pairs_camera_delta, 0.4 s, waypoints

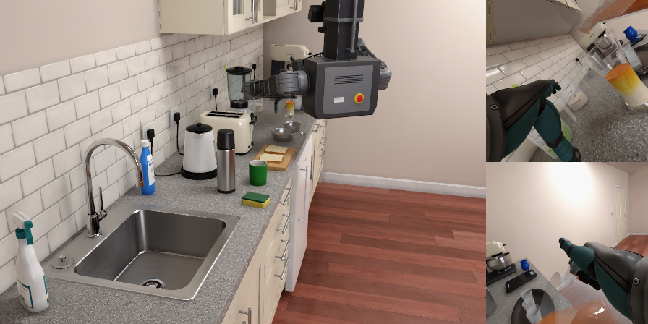R 402 -540 3047, -7 32 95, 93 -32 17, 0, tips 66 95 79, 22 46 62, 5 45 56, -12 43 49. L 182 -365 3061, -27 64 72, 23 77 -59, 96, tips 15 37 106, 21 -129 107, 4 -131 108, -12 -131 105. Base. Camera 1733, 0 -94 -35

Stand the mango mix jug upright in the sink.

R: position x=+0 y=-1 z=+0 rotation rx=-0.2 ry=+0.0 rz=+0.0 thumb thumb_x=-2 thumb_y=+1 thumb_z=+1 index index_x=+1 index_y=+2 index_z=-4 middle middle_x=+0 middle_y=+2 middle_z=-4 ring ring_x=+0 ring_y=+2 ring_z=-3 | L: position x=+0 y=+0 z=+0 rotation rx=+0.1 ry=+0.1 rz=+0.1 grip=-1 thumb thumb_x=+0 thumb_y=+0 thumb_z=+0 index index_x=+0 index_y=-1 index_z=+0 middle middle_x=+0 middle_y=+0 middle_z=+0 ring ring_x=+0 ring_y=+0 ring_z=+0 | base forward=+0 left=+0 turn_left=+0.0
